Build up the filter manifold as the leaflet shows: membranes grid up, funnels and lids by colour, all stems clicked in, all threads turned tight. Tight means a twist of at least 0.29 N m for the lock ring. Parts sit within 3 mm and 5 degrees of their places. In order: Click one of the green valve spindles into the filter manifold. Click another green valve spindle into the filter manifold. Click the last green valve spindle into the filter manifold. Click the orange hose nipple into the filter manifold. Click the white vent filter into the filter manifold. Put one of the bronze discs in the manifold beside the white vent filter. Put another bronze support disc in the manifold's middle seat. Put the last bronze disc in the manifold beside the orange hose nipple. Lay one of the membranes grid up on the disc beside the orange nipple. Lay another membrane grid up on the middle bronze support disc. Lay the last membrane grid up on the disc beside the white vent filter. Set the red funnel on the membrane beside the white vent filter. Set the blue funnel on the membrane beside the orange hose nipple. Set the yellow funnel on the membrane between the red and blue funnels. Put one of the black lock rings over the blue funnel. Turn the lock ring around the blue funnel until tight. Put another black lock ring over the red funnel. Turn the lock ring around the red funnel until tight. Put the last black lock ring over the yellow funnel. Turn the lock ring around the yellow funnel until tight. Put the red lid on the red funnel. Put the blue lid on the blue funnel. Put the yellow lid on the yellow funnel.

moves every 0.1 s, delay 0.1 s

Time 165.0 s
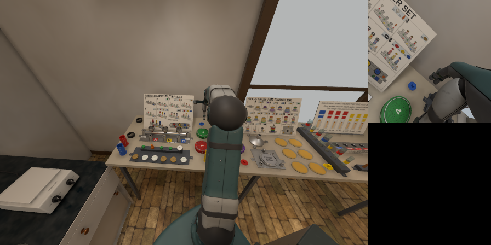C538 R534622431500600500510500599096t515488623i523605624m506606625e526545317 E471538

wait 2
Ri501500500
Ri502500500m501500500
Rm502500500
Rm502500500
hold
Ri501500500
hold
Rt500501500i500499500m500499500
R504498494500501500500t500511501i500485501m500488500
R510496485500502500500t500512501i500485501
R516494473500504500500t500515501i500487500m500488500
R520492464500505500500t500513500i500489500m500488500
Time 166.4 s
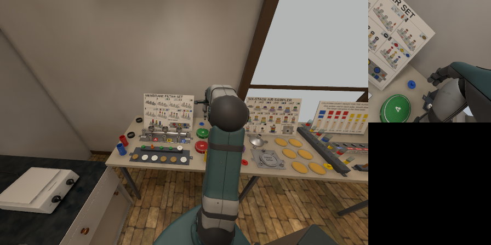C539 R536621428500600500512500599083t515497624i524593626m506597625e526544315 E471538

R522493458500505500500t500512500i500488500m500488500
R522495455499506500500t500512500i500488500m500488500
R520497454499506500500t500512500i500488500m500488500
R518498453499506500500t500510500i500495500m500488500
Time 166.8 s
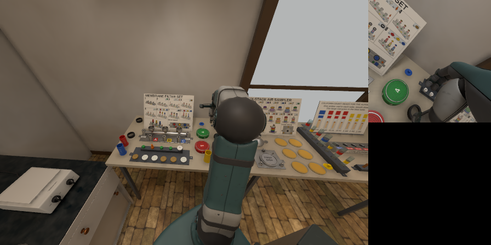C538 R545619411500600500520500598055t515512624i524579625m506583625e526538300 E471538

R516500452499506500500t500503500i500495500m500495500
R515503451499506500500t500502500i500498500m500496500
R513505451499506500500t500499500i500499500m500499500
R511507452499506500500t500510498i500495499m500494498
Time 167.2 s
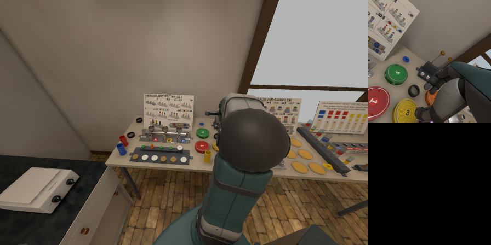C538 R551619391500600501528499596038t515519625i524572625m506573625e523535282 E471538

R508507458499505500500t500501500i500499500m500499500
R506506467499504500500t501509498i500495499m500495499
R504505480t500498501i500502501m500502501
R502502492i500502500
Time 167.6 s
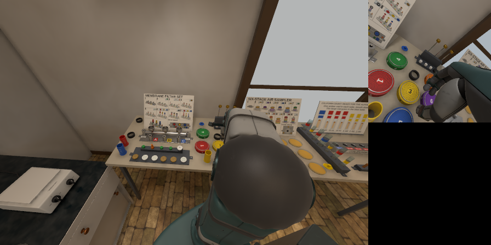C538 R554621373500600501536499593030t515524624i524569625m506570625e519535268 E471538

hold
R501500500500500500500
R501500500
hold
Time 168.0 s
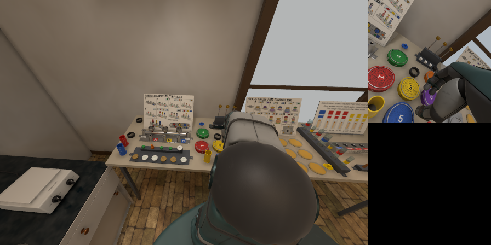C538 R554622371500600500536500593033t515523625i524571625m506571625e518535267 E471538

hold
hold
B500500505
B500500514
B500500524
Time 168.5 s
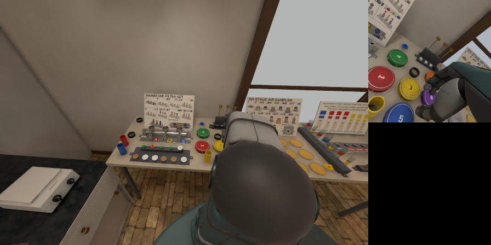C538 R554622371500600500536500593033t515523625i524571625m506571625e518535267 E471538

B500500532
R499500500 B500500541
B500500549
B500500556
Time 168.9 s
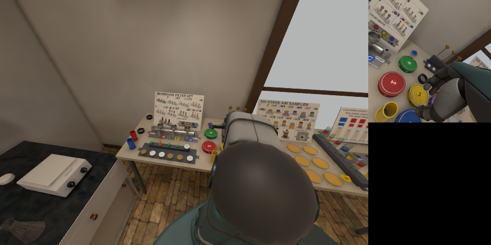C538 R554622371500600500536500593033t515523625i524571625m506571625e518535267 E471538

B500500562
B500500568
B500500573
B500500577
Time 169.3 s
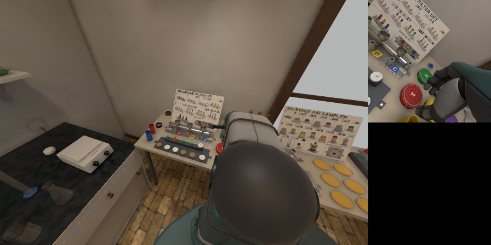C538 R554622371500600500536500593033t515523625i524571625m506571625e518535267 E471538

B500500580
R499500500 B500500582
B500500582
B500500582
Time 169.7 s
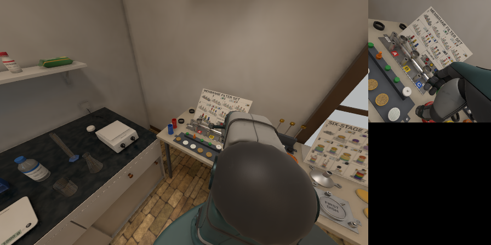C538 R554622371500600500536500593033t515523625i524571625m506571625e518535267 E471538

B500500581
B500500579
B500500575
B500500571
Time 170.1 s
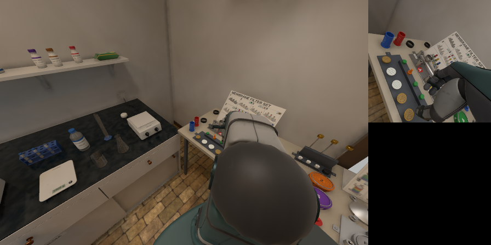C538 R554622371500600500536500593033t515523625i524571625m506571625e518535267 E471538

B500500565
R500500500 B500500559
B500500552
B500500545
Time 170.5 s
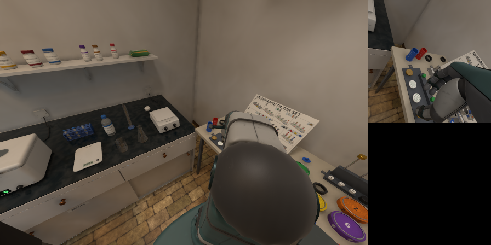C538 R554622371500600500536500593033t515523625i524571625m506571625e518535267 E471538

B500500536
R501500500 B500500528
B500500519
B500500509
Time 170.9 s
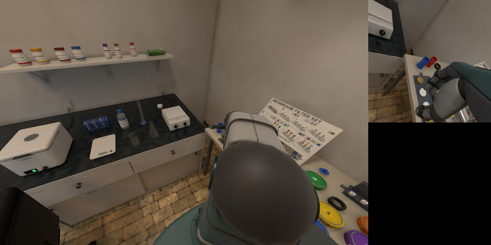C538 R554622371500600500536500593033t515523625i524571625m506571625e518535267 E471538

B503500502
B511500500
R500500501 B523500500
B534500500
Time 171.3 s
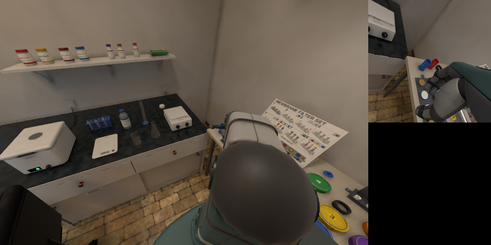C538 R554622371500600500536500593033t515523625i524571625m506571625e518535266 E471538

B544500500
B552500501
B559500501
B563500501
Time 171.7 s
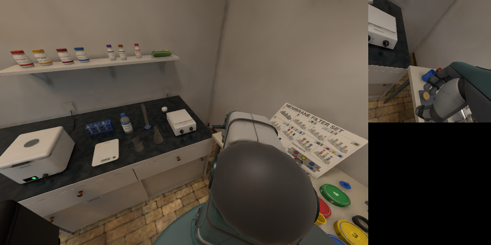C538 R554622371500600500536500593033t515523625i524571625m506571625e519535264 E471538

B566500501
B566500502
B565500502
B562500502
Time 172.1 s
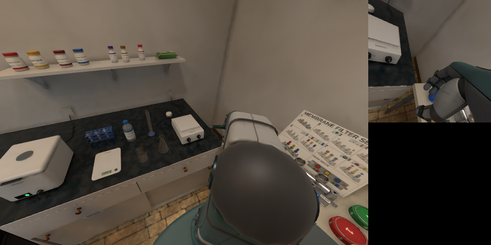C539 R554622371500600500536500593033t515523625i524571625m506571625e520535263 E471538

B556500501
B549500501
B540500501
B530500501
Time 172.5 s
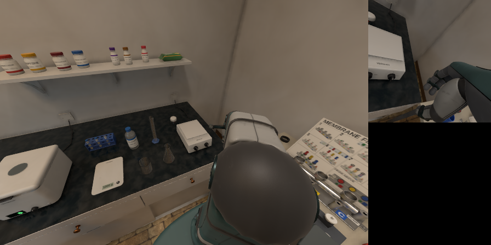C539 R554622371500600500536500593033t515523625i524571625m506571625e519535265 E471538

B519500500
hold
B501500496
B499500489
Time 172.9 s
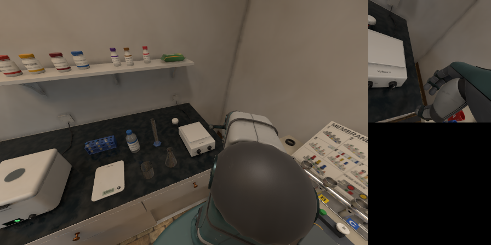C539 R554622371500600500536500593033t515523625i524571625m506571625e518535266 E471538

B499500481
B499500474
B498500467
R501500500 B498500460
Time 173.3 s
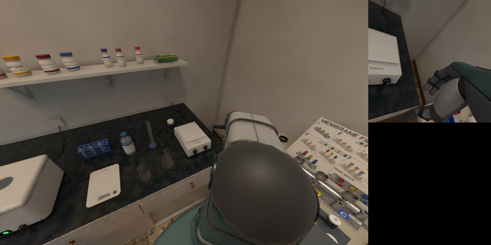C538 R554622371500600500536500593033t515523625i524571625m506571625e518535267 E471538

B498500454
B498500448
R500500500500500500500 B497500442
B497500436
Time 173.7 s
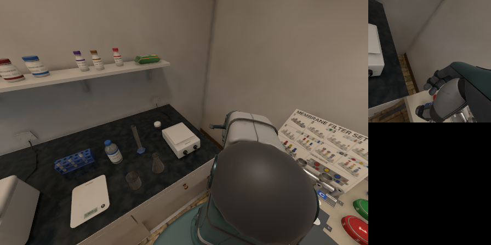C538 R554622371500600500536500593033t515523625i524571625m506571625e518535267 E471538

B497500431
B496500428
R501500500 B496500424
B496500421
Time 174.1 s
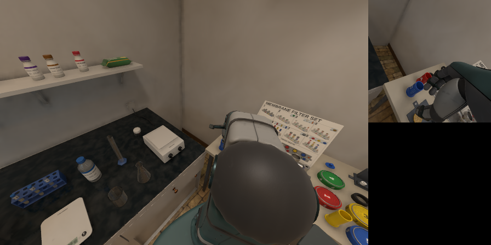C538 R554622371500600500536500593033t515523625i524571625m506571625e518535267 E471538

B496500418
B496500416
B496500415
B496500415
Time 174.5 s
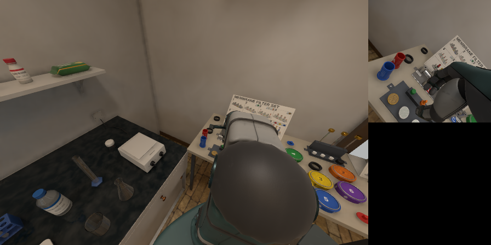C538 R555622371500600500536500593033t515523625i524571625m506571625e518535267 E471538

B496500415
B496500416
B496500418
B496500420
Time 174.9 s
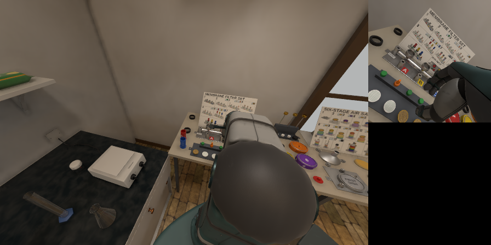C538 R555622371500600500536500593033t515523625i524571625m506571625e518535267 E471538

B496500423
B497500426
B497500431
B497500436
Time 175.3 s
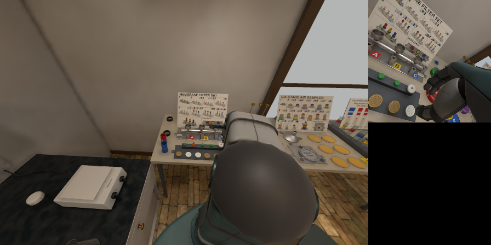C538 R555622371500600500536500593033t515523625i524571625m506571625e518535267 E471538

R500500499 B497500441
B497500447
B497500454
B498500460
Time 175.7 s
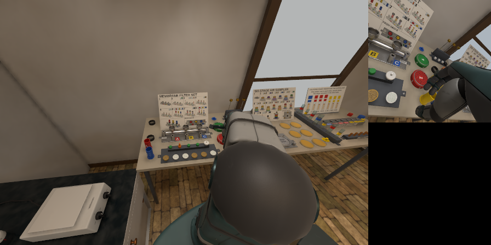C538 R554622371500600500536500593033t515523625i524571625m506571625e518535267 E471538

R500500500 B499500466
B499500474
B499500481
B499500489
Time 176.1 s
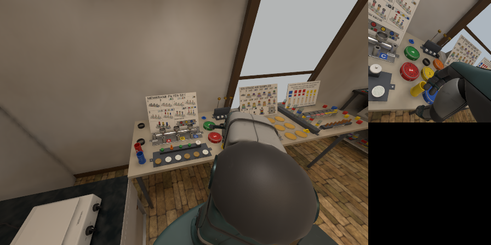C538 R554622371500600500536500593033t515523625i524571625m506571625e518535267 E471538

R499500500
hold
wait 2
E498501
E485504
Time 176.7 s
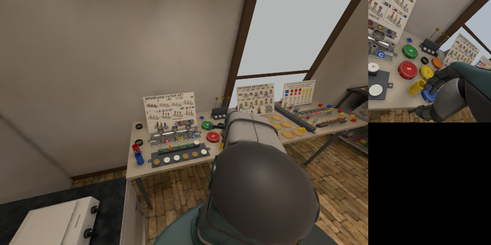C538 R554622371500600500536500593033t515523625i524571625m506571625e518535267 E471538

E468508
E460510
E469508
hold
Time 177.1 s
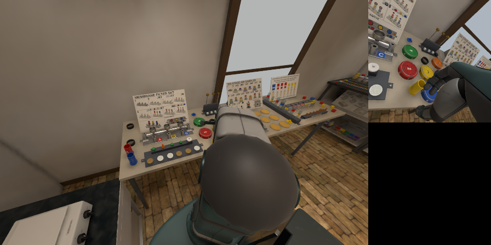C540 R540622376500600500527500596033t515523625i524571625m506571625e514534269 E465540

hold
hold
hold
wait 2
R498489501500499500500
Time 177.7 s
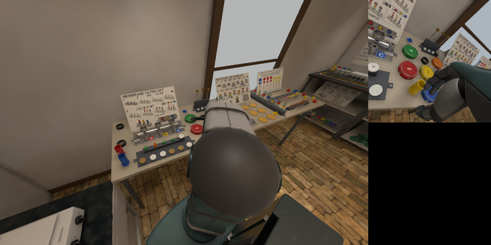C541 R531621378500600500521500598033t515523625i524571625m506571625e512534270 E462541

R492479502500497500500
R478478506500494500500
R465482511500490500500
R456490514500488500500
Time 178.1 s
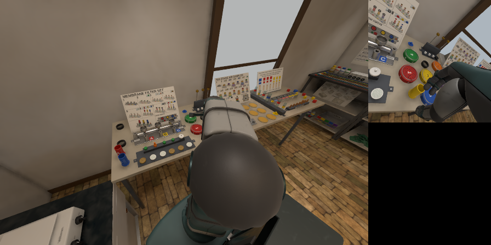C541 R527614380500600500516500599033t515523625i524571625m506571625e512534268 E462541

R452497514500487500500
R450502514500487500500
R449504514500487501500
R449509514500488501500
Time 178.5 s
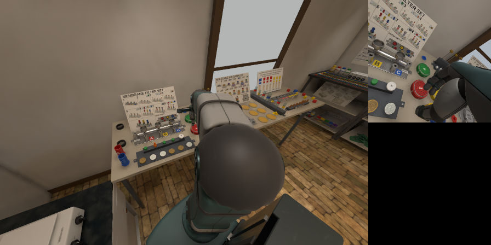C541 R508612385501600500498500600033t515523625i524571625m506571625e514534272 E462541

R450514513500489501500
R452519512500490501500
R457522511500491501500
R468524507500493501500
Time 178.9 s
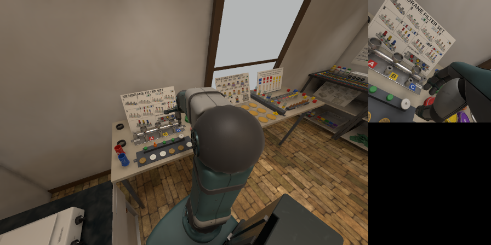C541 R489617391500600500481501598033t515523625i524571625m506571625e513533283 E462541

R479522504501496501500
R489513501501498501500
hold
hold
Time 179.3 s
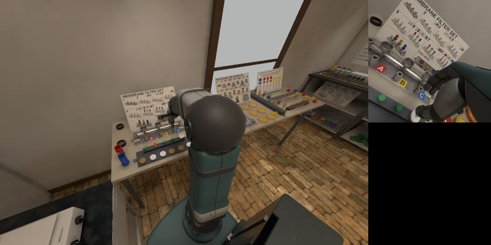C541 R480625394500600500474500597033t515523625i524571625m506571625e511534290 E462541

hold
R499512502
R499525504
R499537505
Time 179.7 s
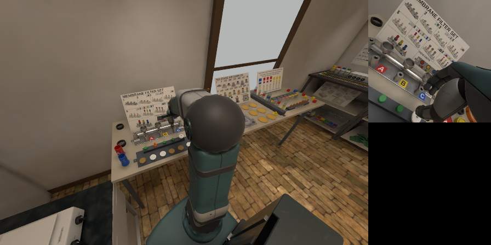C541 R479627394500600500474500597033t515523625i524571625m506571625e511534291 E462541

R499545505
R499549505500500500500
R498548506
R499540504
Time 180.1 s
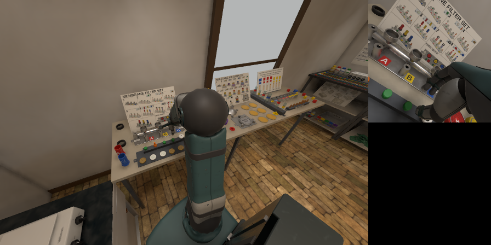C541 R479646396500600500474500597033t515523625i524571625m506571625e507537303 E462541

R499529503
R500515501
hold
R500500500
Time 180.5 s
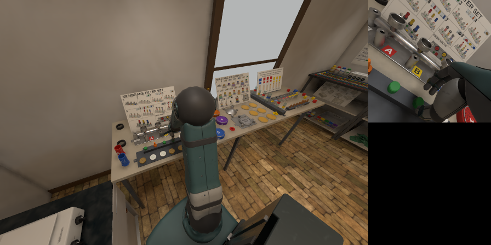C541 R478659397500600500474500597033t515523625i524571625m506571625e505541313 E462541

hold
hold
hold
R501507500t500504499m500499499
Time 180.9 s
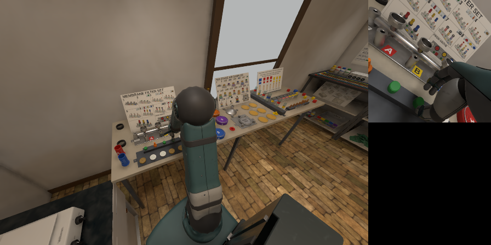C541 R478659398500600500474500597033t515523625i524571625m506571625e505541313 E462541

R501514500t501509498i500497500m500496499
R501516501t500504499i500499500m500499500
R500513500t500507499i500497500m500497500
R500508499t499496501i500501500m500501500
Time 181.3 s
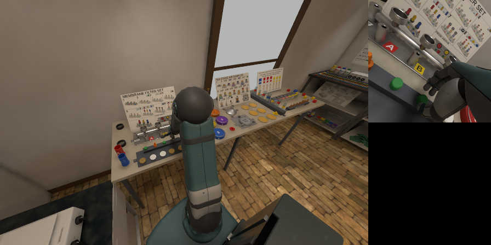C541 R478663398500600500474500597025t516529623i524569625m506569625e504543317 E462541

Rt500502500i500498500m500498500
Rt500495501i500500501m500501500
Rt500502501i500496501m500496501
Rt500502501i500495500
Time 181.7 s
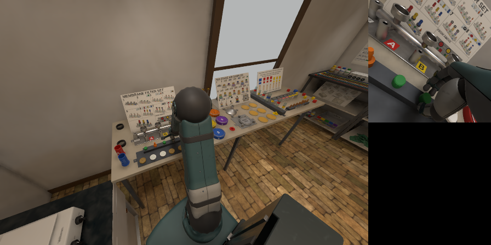C541 R478665398500600500474500597025t515528624i524568625m506568625e503543318 E462541

Rt500504500i500493499m500496500
Rt500505500i500493500m500494500
Rt500505500i500495500
Rt499500500i500499500m500498500
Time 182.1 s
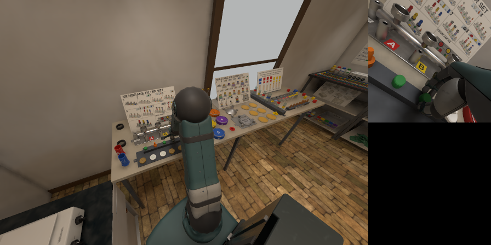C541 R478665398500600500474500597017t515531625i524562626m506564625e503543318 E462541

Rt500506498i499497498m500498498
Rt501513496i499494498m500495497
Rt502518494i499492497m500492496
hold
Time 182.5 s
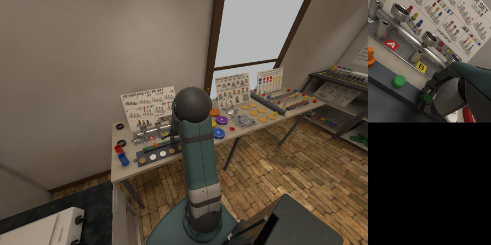C541 R478665398500600500474500597015t515532624i524560625m506563625e503543318 E462541

Ri498492498m500491497
hold
hold
R500486501
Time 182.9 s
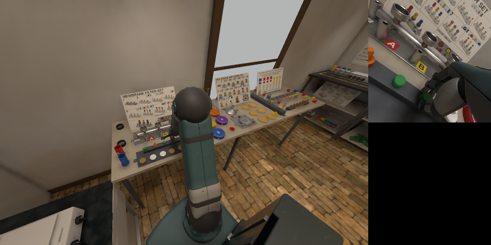C541 R478665398500600500474500597013t515533624i524560626m506562625e503543318 E462541

R500471503
R501461511500501500500
R501459523
R500466537499502500500
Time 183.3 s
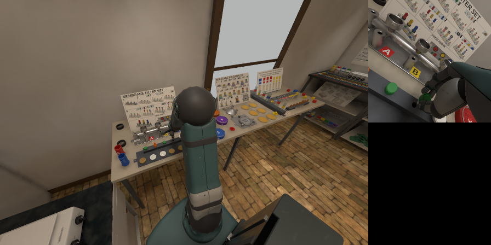C541 R479655400500600500475500597013t516533624i523560626m506562625e505540312 E462541

R500477547500503500500
R501493550500503500500
R501507545
R501519527501501500500
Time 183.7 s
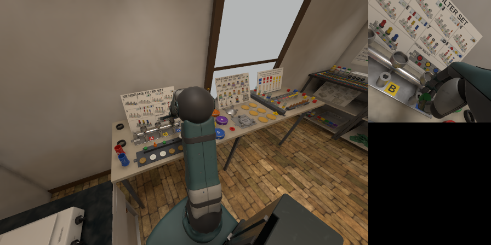C541 R479645418500600499478501598013t516533624i523560626m506562625e505544319 E462541

R501525510
R501517501
R500507500
hold
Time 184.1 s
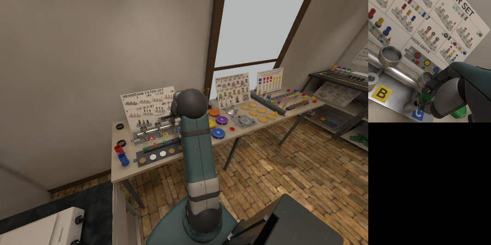C541 R479653425500600500479500598013t516533624i523560626m506562625e504549327 E462541

R500500499
hold
R501502499503500501500
R501504498505500501500
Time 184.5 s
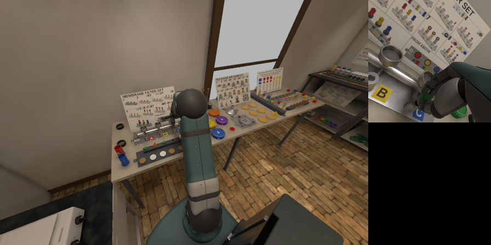C541 R479653425500600500479500598013t516533624i523560626m506562625e503549328 E462541

R501505498506500501500
R500506497506500501500
R500506497506500501500
R500505498505500501500
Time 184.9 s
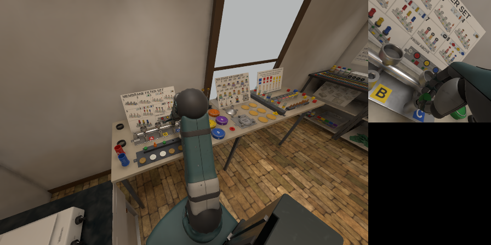C541 R479655424498600508479492597013t516533624i523560626m506562625e504548327 E462541

R500504499
hold
hold
hold
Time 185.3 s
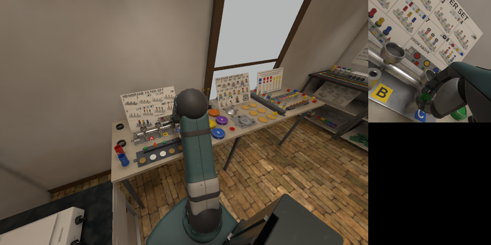C541 R479657424497599513479487597013t516533624i523560626m506562625e504549327 E462541

R500501500t501515495i499492497
R500503500t500511497i499494498m500494498
Rt500504499i500498499m500498499
Rt500499500i500501500m500501500
